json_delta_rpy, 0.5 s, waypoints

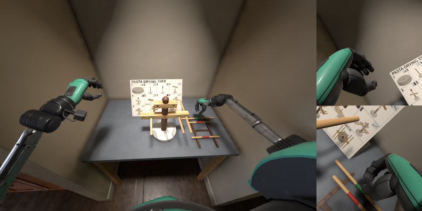R 547 -452 128, 3 4 -100, 99 13 3, 13, tips 15 33 124, 24 61 126, 6 61 125, -10 40 66, -22 39 60. L 547 134 402, 68 -39 -63, -61 19 -77, 20, tips 15 -30 125, 21 -64 125, 4 -64 125, -12 -65 122, -28 -67 109. Base. Head -15 40. Camera 93 -22 672, 72 -19 -67, -25 -97 1

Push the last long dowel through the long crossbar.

{"right": {"position": {"x": 21.1, "y": -25.5, "z": -73.2}, "rotation": {"roll": -2.6, "pitch": 2.3, "yaw": -19.2}, "thumb": {"thumb_x": 0.1, "thumb_y": -0.3, "thumb_z": 0.1}, "index": {"index_x": 0.0, "index_y": -0.1, "index_z": 0.0}, "middle": {"middle_x": 0.3, "middle_y": 0.2, "middle_z": 0.0}, "ring": {"ring_x": -0.5, "ring_y": -0.1, "ring_z": -0.2}, "little": {"little_x": 0.7, "little_y": 0.0, "little_z": -0.2}}, "left": {"position": {"x": 0.1, "y": 0.1, "z": -0.1}, "grip": 0.21, "thumb": {"thumb_x": 0.1, "thumb_y": 0.8, "thumb_z": 0.3}, "index": {"index_x": 0.0, "index_y": -0.6, "index_z": 0.4}, "middle": {"middle_x": 0.0, "middle_y": -0.1, "middle_z": 0.1}, "little": {"little_x": 0.1, "little_y": -0.5, "little_z": -0.1}}}
